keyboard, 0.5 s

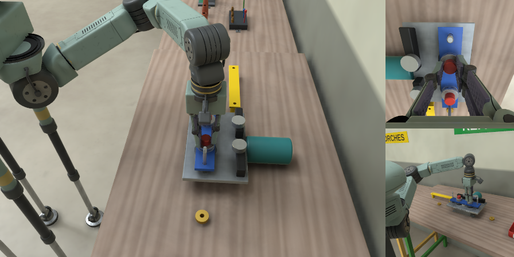R 25 546 517, 1 100 0, -100 1 7, 23. Base. Camera 670, -1 71 71, 100 1 0

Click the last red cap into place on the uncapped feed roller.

> r8 z10
